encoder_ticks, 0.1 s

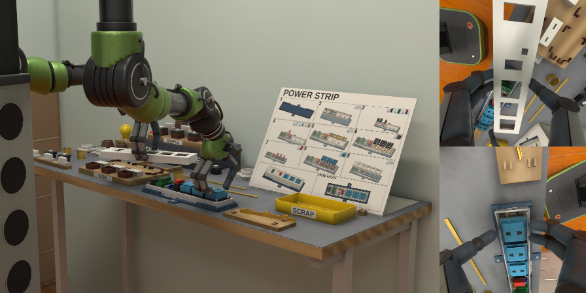R joints -1 -8 91 -20 -46 -149, 464 -245 38, 0 -1 -100, -93 36 0, 47, tips 0 -33 129, 12 31 131, -12 31 131. L joints -29 11 80 -22 -57 -143, 548 -2 104, -1 -1 -100, 100 2 -1, 51, tips 0 33 145, 12 -36 146, -12 -36 146. Torso joints 779. Base. Camera -957 -877 444, 90 40 -18, 40 -92 0
2041,1952,3083,1823,1521,347,47,0,-33,129,12,31,131,-12,31,131,1715,2178,2954,1796,1395,420,51,0,33,145,12,-36,146,-12,-36,146,779,0,0,2048

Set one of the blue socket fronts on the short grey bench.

2043,1958,3058,1831,1543,343,47,0,-33,129,12,32,130,-12,32,130,1770,2170,2968,1781,1384,440,37,0,-1,131,12,-6,138,-12,-6,138,779,0,0,2048
